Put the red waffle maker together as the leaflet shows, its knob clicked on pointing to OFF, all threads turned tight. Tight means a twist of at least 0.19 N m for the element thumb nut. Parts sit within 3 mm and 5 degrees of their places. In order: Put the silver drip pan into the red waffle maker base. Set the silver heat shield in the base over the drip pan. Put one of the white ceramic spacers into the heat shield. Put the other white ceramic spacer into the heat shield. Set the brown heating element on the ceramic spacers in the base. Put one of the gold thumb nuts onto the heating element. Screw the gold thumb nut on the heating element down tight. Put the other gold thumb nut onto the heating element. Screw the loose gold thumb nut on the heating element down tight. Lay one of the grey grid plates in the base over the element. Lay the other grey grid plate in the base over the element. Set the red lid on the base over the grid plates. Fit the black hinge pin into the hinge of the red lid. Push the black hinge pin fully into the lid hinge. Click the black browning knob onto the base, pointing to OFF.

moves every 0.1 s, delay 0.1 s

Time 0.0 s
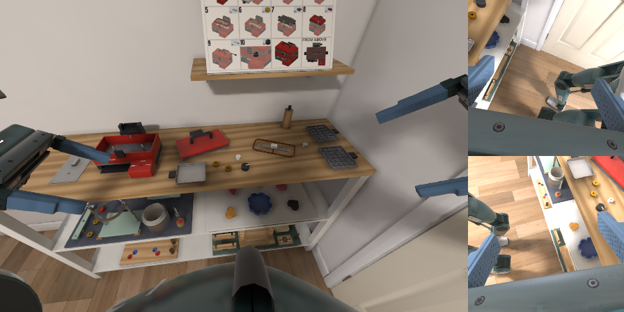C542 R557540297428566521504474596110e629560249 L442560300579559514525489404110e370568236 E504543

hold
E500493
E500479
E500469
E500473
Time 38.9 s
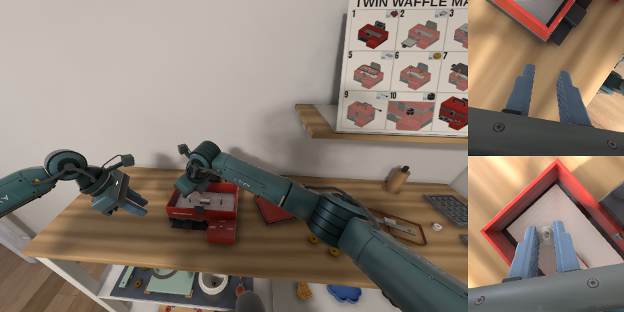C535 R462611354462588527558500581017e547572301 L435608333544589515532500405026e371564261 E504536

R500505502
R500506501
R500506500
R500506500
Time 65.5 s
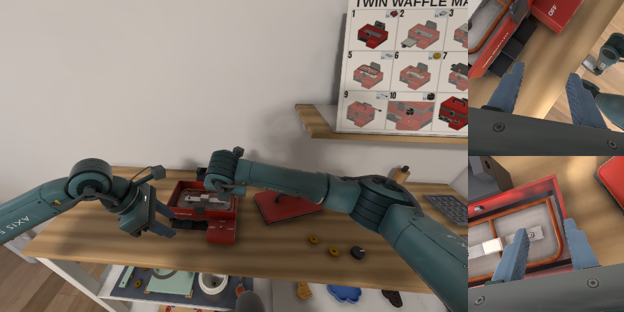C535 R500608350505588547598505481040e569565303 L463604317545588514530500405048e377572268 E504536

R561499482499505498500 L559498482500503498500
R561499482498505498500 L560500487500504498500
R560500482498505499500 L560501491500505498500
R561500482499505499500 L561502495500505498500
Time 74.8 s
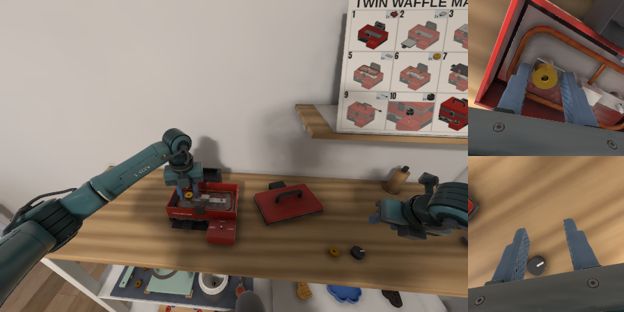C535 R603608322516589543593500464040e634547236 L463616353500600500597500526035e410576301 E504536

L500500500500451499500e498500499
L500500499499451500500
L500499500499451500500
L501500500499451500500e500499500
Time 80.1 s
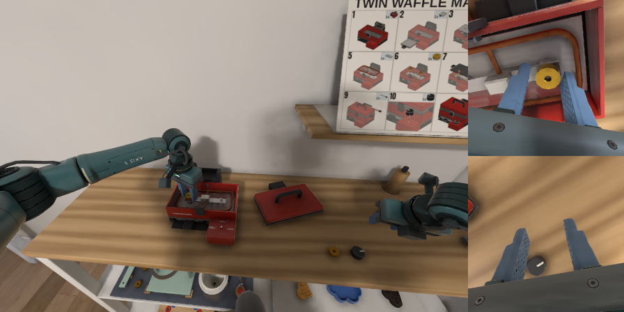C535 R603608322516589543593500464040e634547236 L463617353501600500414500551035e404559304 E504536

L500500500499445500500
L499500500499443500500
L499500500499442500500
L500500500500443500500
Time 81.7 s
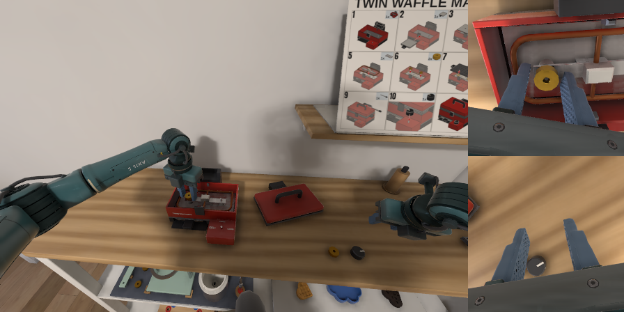C535 R603608322516589543593500464040e634547236 L462617353500600501596500471035e406568302 E504536

L500501500499443500500e504511498
L500500500499443500500
L500500499499443500500
L500500500499443500500
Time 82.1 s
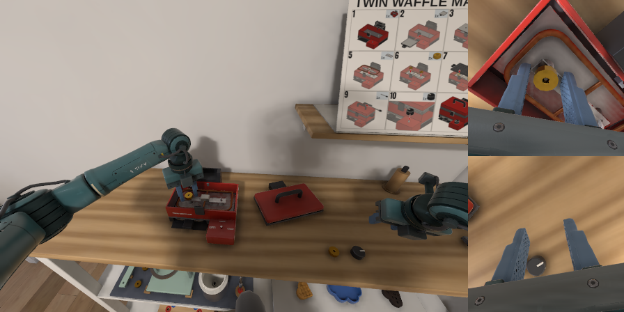C535 R603607322516589543593500464040e634547236 L462616353500600500584500554035e407571302 E504536

L500501500500443500500
L500500500500442500500
L500500500499443500500
L500500500499449500500
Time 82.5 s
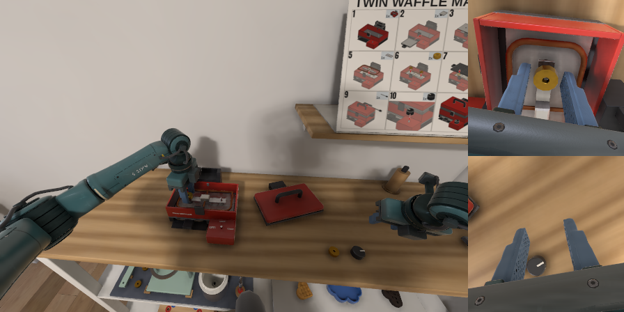C535 R603607322516589543593500464040e634547236 L462616353500600501512499599035e409575301 E504536

L500501500499469500500
L500500500
hold
L500500500500500500500
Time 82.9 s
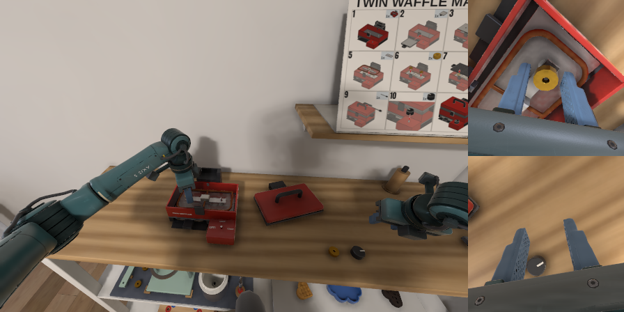C535 R603607322516589543593500464040e634547236 L462617353500600500464500593035e410577300 E504536

hold
hold
L500500500500500500488
hold
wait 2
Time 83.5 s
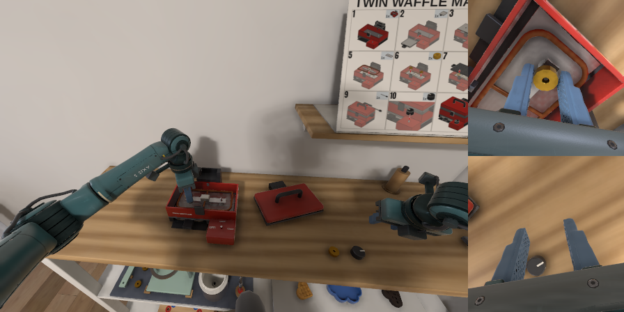C535 R603607322516589543593500464040e634547236 L462617353500600500464500593026e410577300 E504536

L500500500501506500500
L500499501501527500500
L500499501501547500500
L501499501501555500500
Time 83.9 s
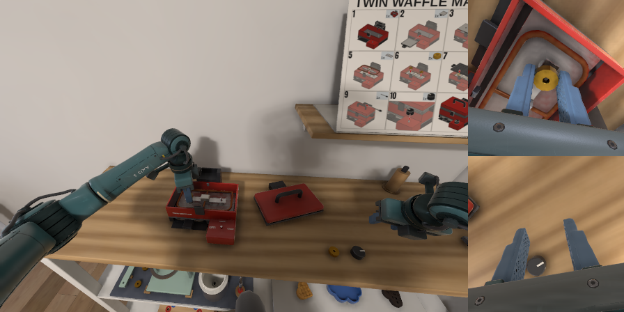C535 R603607322516589543593500464040e634547236 L462617353500600500481500598025e409576300 E504536

L501499501501557500500
L501499501501558500500
L501499501502558500500
L501499501502557499500
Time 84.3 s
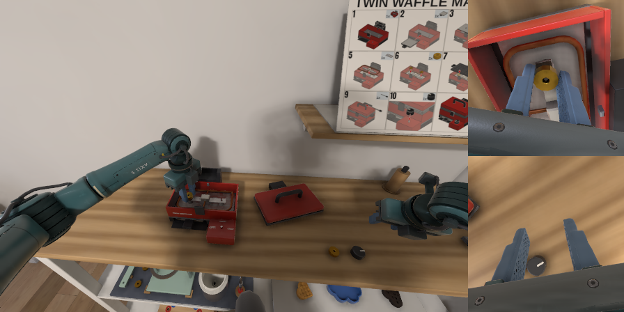C535 R603607322516589543593500464040e634547236 L463617353500600500561500579025e408572302 E504536

L501499501501557499500
L501499501501558500500
L501499501501558500500
L501499501501557500500
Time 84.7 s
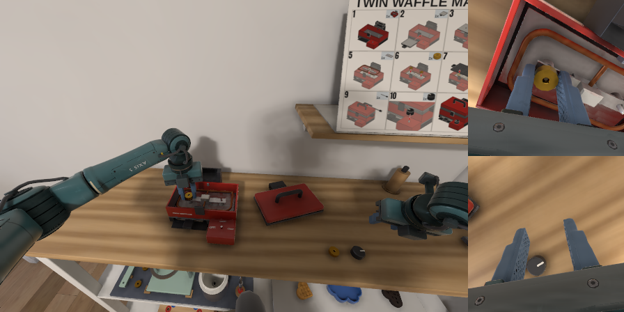C535 R603607322516589543593500464040e634547236 L463617353500600500600500504025e406569302 E504536

L501499501502557499500
L501499501502558499500
L501499501501558500500
L501499501501557500500
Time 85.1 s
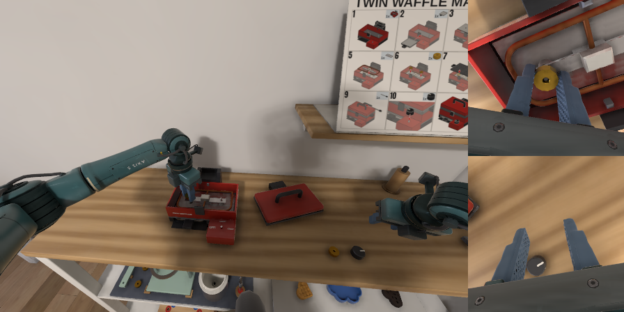C535 R603607322516589543593500464040e634547236 L462617353500600500568500426025e405566303 E504536

L501498501501557500500
L501498501501558500500
L501499501501558500500
L501499501502557499500
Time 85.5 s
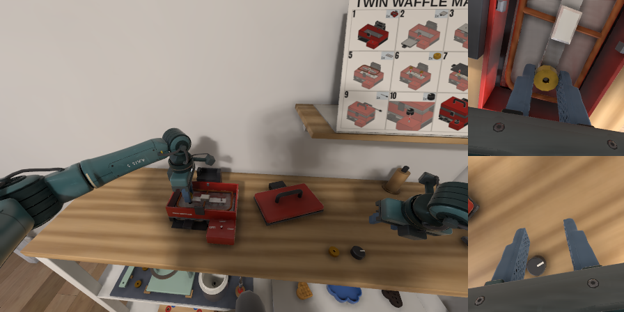C535 R603607322516589543593500464040e634547236 L462617353500600499487499401025e405563304 E504536

L501499501501557499500
L501499501501558500500
L501499501502558500500
L501499501502557500500
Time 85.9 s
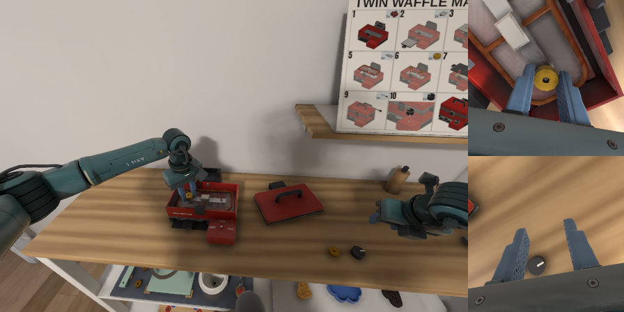C535 R603607322516589543593500464040e634547236 L462617353500600500416500446025e405561304 E504536

L501499501501557500500
L501499501501557500500
L501499501501552500500
L501499501501531500500
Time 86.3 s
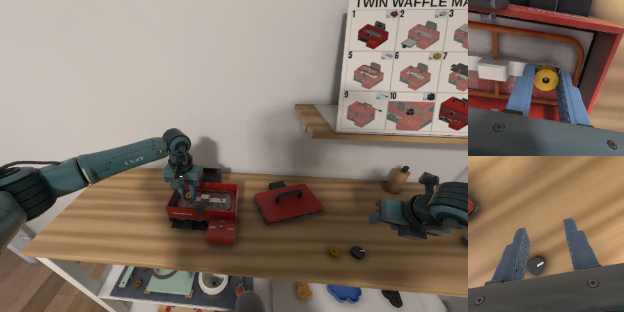C535 R603607322516589543593500464040e634547236 L462617353500600500404500529025e404559304 E504536

L501499501501511500500
hold
hold
L502499501500499500509
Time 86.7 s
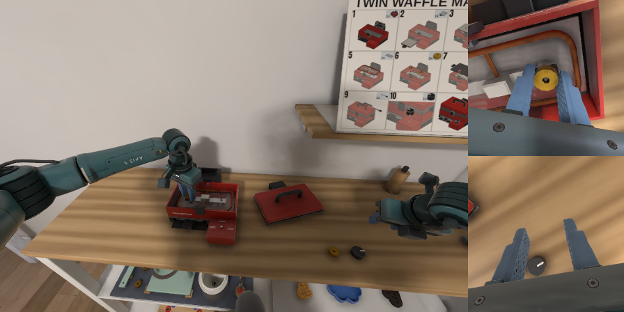C535 R603607322516589543593500464040e634547236 L462617353500600501416499555025e404558304 E504536

hold
L501499501
hold
L499500500500494500500
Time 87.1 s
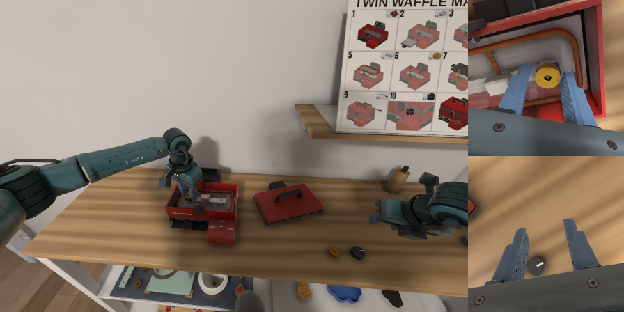C535 R603607322516589543593500464040e634547236 L463616353500600501416500554034e404558305 E504536

L499500500500473500500
L499500499499453500500
L499500499499445500500
L500501500499443500500
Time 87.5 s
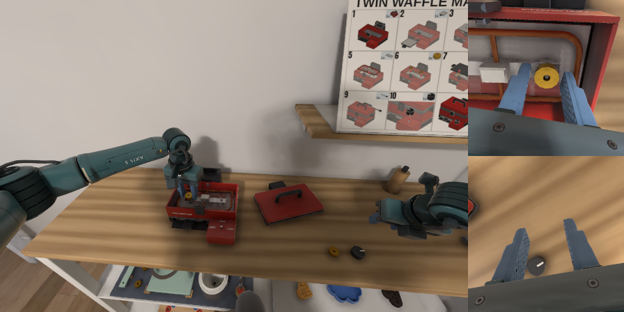C535 R603607322516589543593500464040e634547236 L462616353500600501402500519034e404559304 E504536

L500501500499442499500
L500500500500442500500
L499499500500443500500
L500500499499443500500
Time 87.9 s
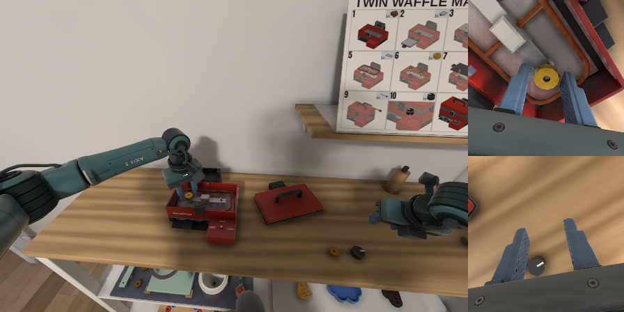C535 R603607322516589543593500464040e634547236 L462616353500600501422500437034e404561304 E504536

L500501499499443499500
L500500500499443500500
L499500500499443500500
L500500500499442500500
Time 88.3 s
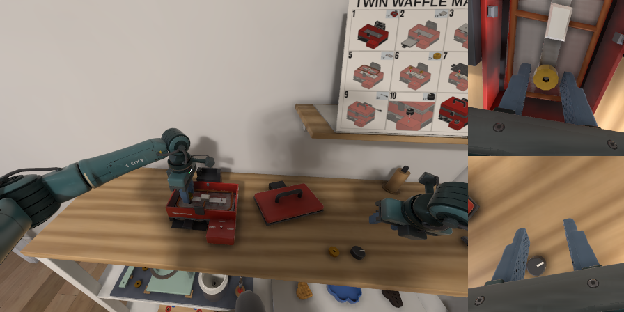C535 R603607322516589543593500464040e634547236 L462616353500600500497500400034e405563303 E504536

L500500500499442500500
L501500500500443500500
L500500500500443500500
L500500500499443500500e503510498
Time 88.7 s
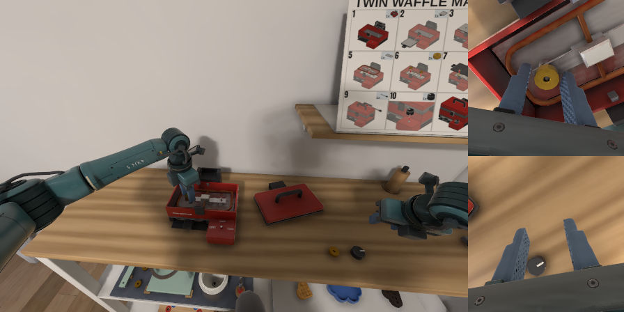C535 R603607322516589543593500464040e634547236 L462616353500600500575500433034e405565303 E504536

L500501500499442500500
L500501500499442500500
L500500500499443500500
L500500500499443500500
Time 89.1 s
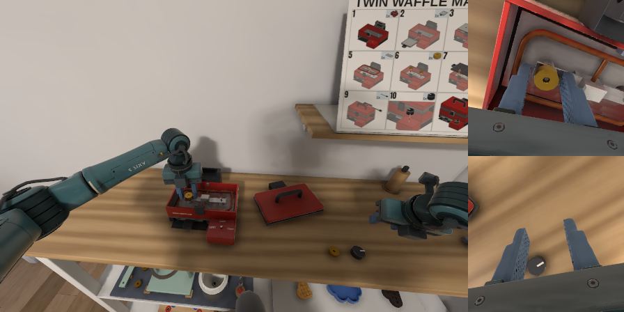C535 R603607322516589543593500464040e634547236 L462616353501600500597499525034e406570302 E504536

L500500500500443500500
L500500500500443500500
L500500500499443500500
L500500500499442500500
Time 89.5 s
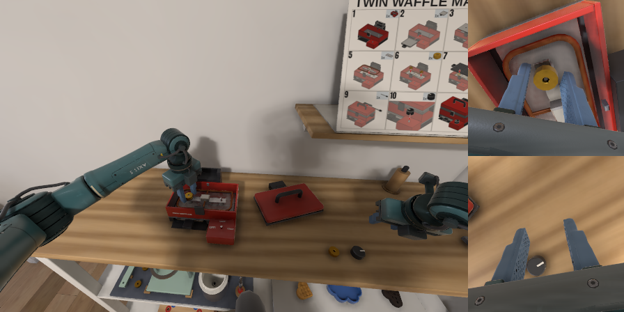C535 R603607322516589543593500464040e634547236 L462616353501600501553499585034e407573301 E504536

L500500500499442500500
L500500500499449500500e507511497
L500500500500469500500
hold
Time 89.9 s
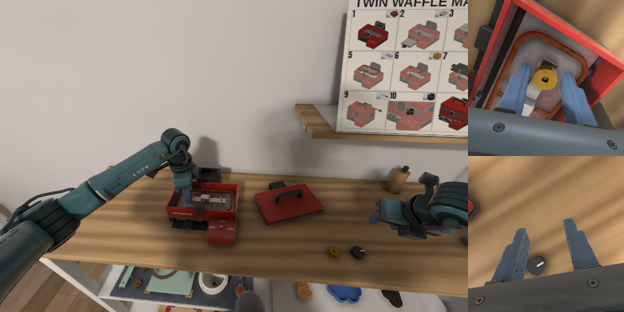C535 R603607322516589543593500464040e634547236 L462616353500600501473499596034e410577300 E504536

L500500500500499500500
hold
L500500500500500500488
hold
hold
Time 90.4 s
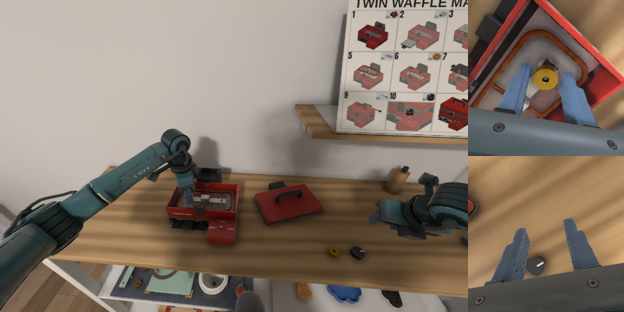C535 R603608322516589543593500464040e634547236 L462617353500600501464499593033e410578300 E504536

hold
L500500501500506500500
L500501501500527500500
L500501501500547500500
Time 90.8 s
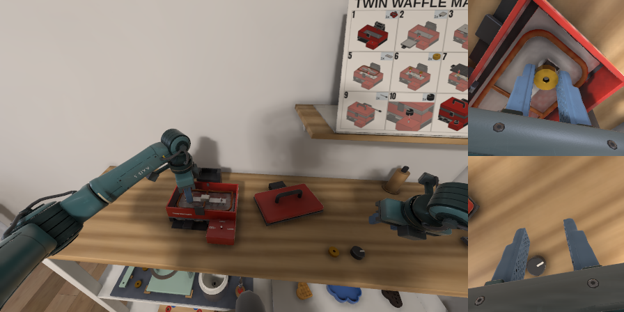C535 R603608322516589543593500464040e634547236 L462617353500600501467499594025e410578300 E504536

L500501501500556500500
L501501501501557500500
L501501501501557500500
L501501501501558500500
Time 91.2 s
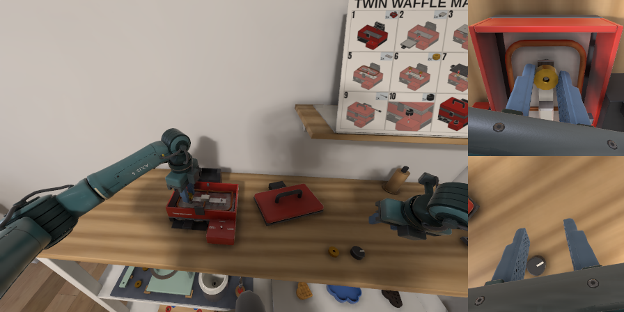C535 R603608322516589543593500464040e634547236 L462617353500600500543500590025e408574301 E504536

L501501501501558500500
L501501501501557500500
L501501501501557500500
L501501501501558499500
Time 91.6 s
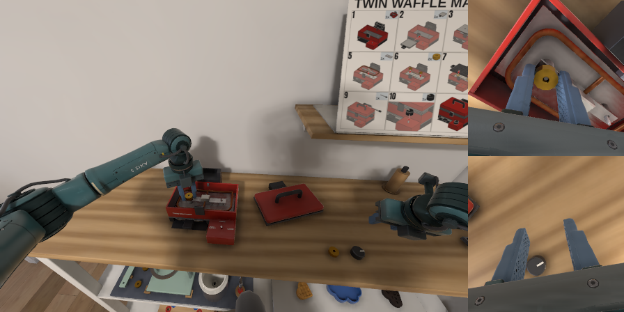C535 R603608322516589543593500464040e634547236 L462617353500600500597501526025e407570302 E504536

L501501501501558499500
L501501501502557499500
L501501501502557499500
L501501501501558500500
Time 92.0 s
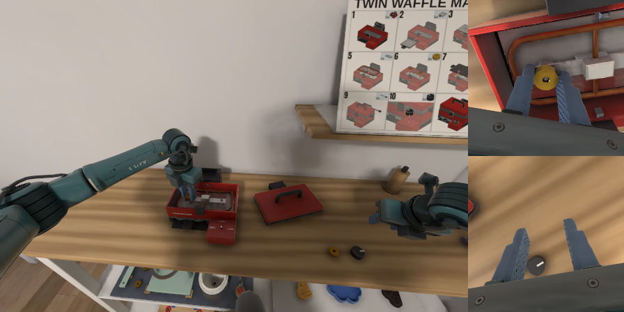C535 R603608322516589543593500464040e634547236 L462617353500600500582500443025e406567303 E504536

L501501501501558500500
L501501501501558500500
L501501501501558500500
L501500501502558500500
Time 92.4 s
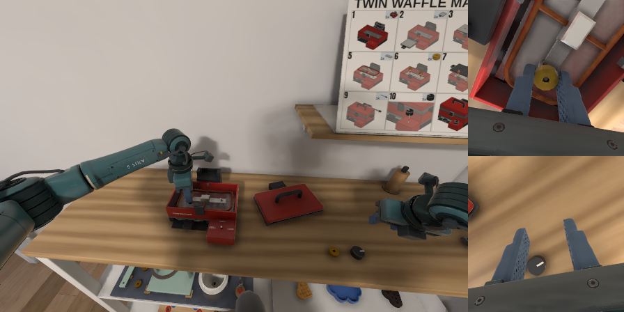C535 R603608322516589543593500464040e634547236 L462617353500600500509500400025e405564303 E504536

L501500501502557500500
L501500502501557500500
L501500502501557500500
L501500502501558499500
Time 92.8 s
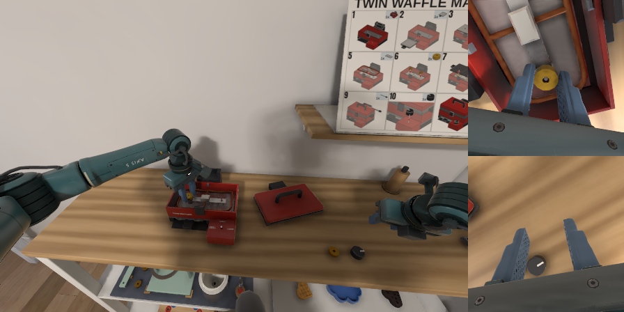C535 R603608322516589543593500464040e634547236 L462617353500600500430500429025e404561304 E504536

L501500502502558499500
L501500502502558499500
L501500502502558500500
L501500502501552500500
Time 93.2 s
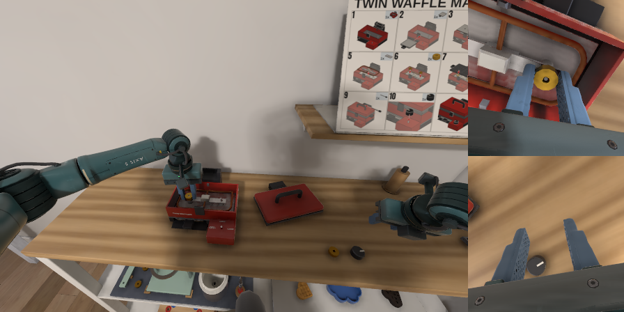C535 R603608322516589543593500464040e634547236 L462617353500600500400500508025e404559304 E504536

L501500502501531500500
hold
hold
L500500500500500500500
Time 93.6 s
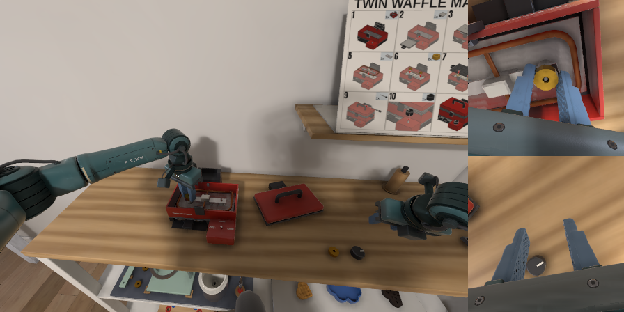C535 R603608322516589543593500464040e634547236 L462617353500600500416500555025e404558305 E504536

hold
hold
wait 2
L500500500500500500510
L500500500500500500509
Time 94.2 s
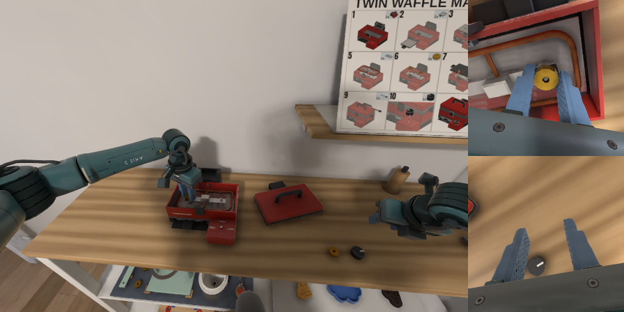C535 R603608322516589543593500464040e634547236 L462617353500600500416500555025e404558304 E504536

hold
hold
L500500501500489500500
L501500501500466500500
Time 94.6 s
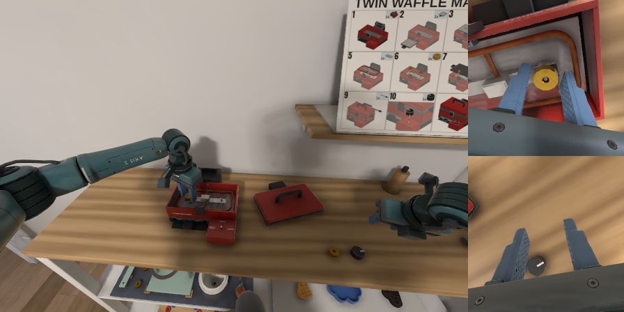C535 R603608322516589543593500464040e634547236 L462617353500600500416500555034e404558304 E504536

L501500501500449500500
L500501500500444500500
L499501500499443499500
L499500500499442499500
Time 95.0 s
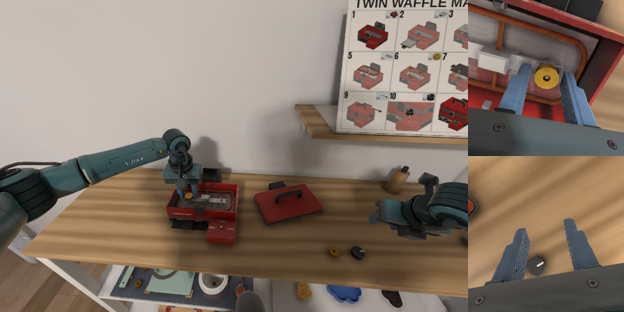C535 R603608322516589543593500464040e634547236 L462617353500600501400500492034e404560304 E504536

L500500500499442500500
L500500500499443500500
L500500500499443500500
L500500500499442500500
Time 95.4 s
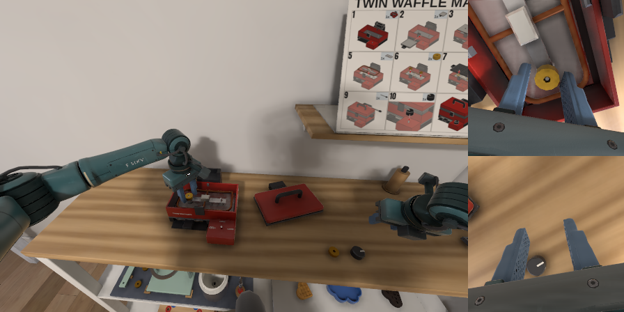C535 R603608322516589543593500464040e634547236 L462617353500600501442501419034e404562304 E504536

L500500500499443500500
L500500500500443500500
L500500500500443500500
L500500500499442500500
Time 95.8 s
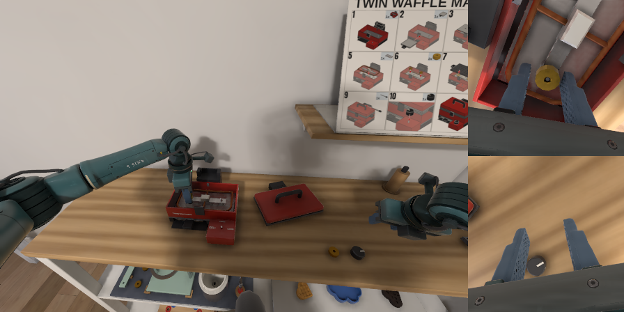C535 R603608322516589543593500464040e634547236 L462617353500600501525501403034e405564303 E504536

L500500500499442500500
L500500500499443500500
L500500499499443500500
L500501500500443500500
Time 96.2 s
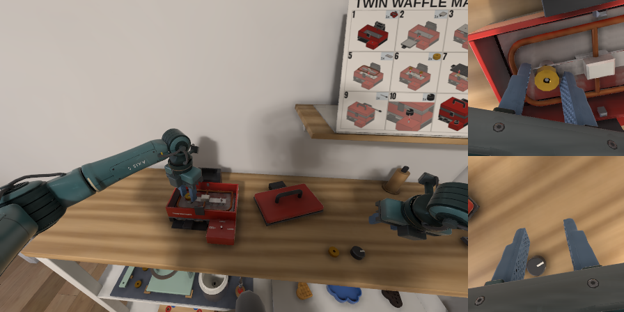C535 R603608322516589543593500464040e634547236 L462617353500600500590500457034e406567303 E504536

L500500500500443500500e503511497
L500500500499442500500
L500500500499442500500
L500500500499443500500
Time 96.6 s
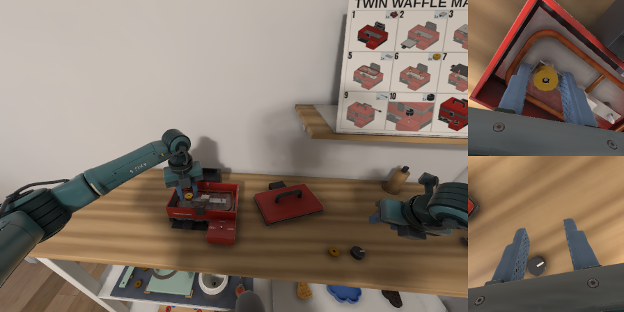C535 R603608322516589543593500464040e634547236 L462617353500600500591500541034e407571302 E504536

L500500500499443500500
L500501500500443500500
L500500500500443500500
L500500500499442500500
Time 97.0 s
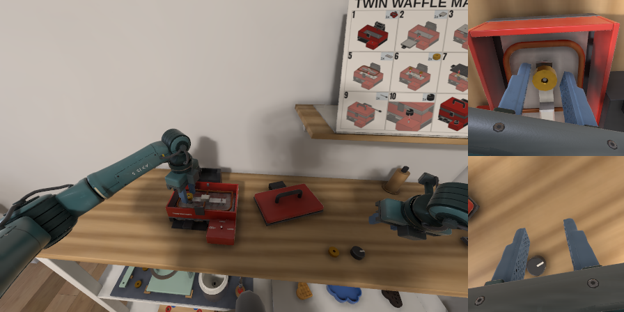C535 R603608322516589543593500464040e634547236 L462617353500600500527500596034e408574301 E504536

L500500500499453500500
L500501500500476500500
L500500500
hold
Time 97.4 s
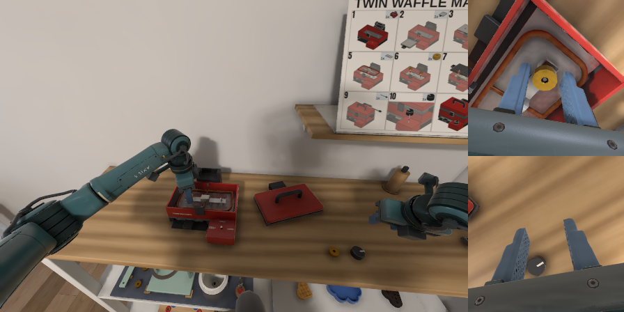C535 R603608322516589543593500464040e634547236 L462617353500600500464500593034e410577300 E504536

hold
L500500500500500500488
hold
hold
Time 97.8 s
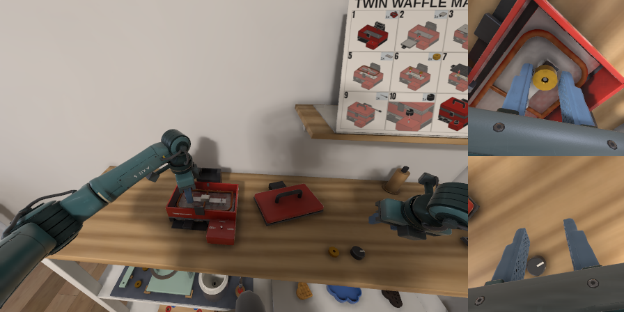C535 R603608322516589543593500464040e634547236 L462617353500600500463500593026e410577300 E504536

L499500501
L499500501500511500500
L500500501500534500500
L500500501501551500500
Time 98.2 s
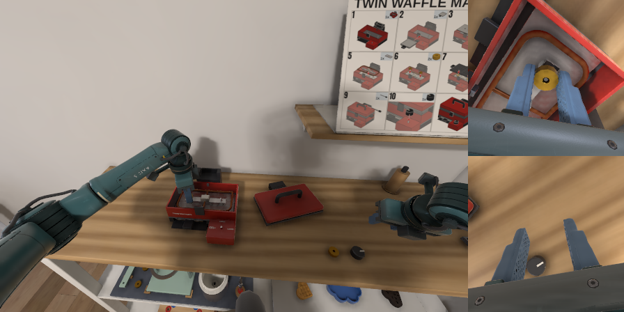C535 R603608322516589543593501464040e634547236 L462617353500600500476500597025e410577300 E504536

L500500501501557500500
L500500501501558500500
L500499501501558500500
L500499501501558500500
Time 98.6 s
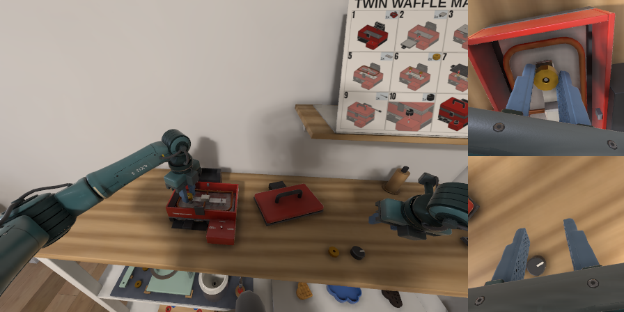C535 R603608322516589543593500464040e634547236 L462617353500600500557500582025e408573301 E504536

L500499501502558500500
L500499501502557500500
L500499501501557500500
L500499501501558500500
